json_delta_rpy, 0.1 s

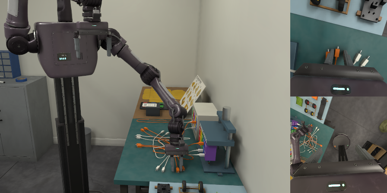R 441 37 592, 0 0 -100, 0 -100 0, 110. L 523 399 15, 27 -11 -96, -39 -92 0, 30. Base. Camera 1366 -211 706, -85 44 -29, 45 89 0

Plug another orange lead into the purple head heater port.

{"right": {"position": {"x": 0.4, "y": -0.2, "z": -0.1}}, "left": {"position": {"x": -0.9, "y": 0.6, "z": 1.0}, "rotation": {"roll": -0.7, "pitch": -1.3, "yaw": -1.4}}}
